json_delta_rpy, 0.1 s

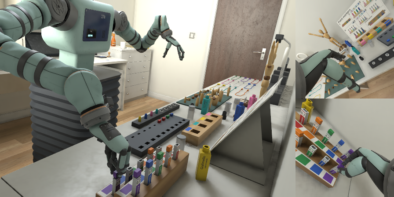R 515 -493 90, 3 2 -100, 97 -25 3, 0, tips 13 30 104, 14 48 105, 5 38 53. L 359 330 266, 0 0 -100, -100 0 0, 81, tips 13 10 103, 18 -89 104, 3 -90 105. Base. Camera 722 -863 396, -36 89 -29, 91 40 10

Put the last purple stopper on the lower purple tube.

{"right": {"position": {"x": 0.0, "y": 0.1, "z": -0.7}}}
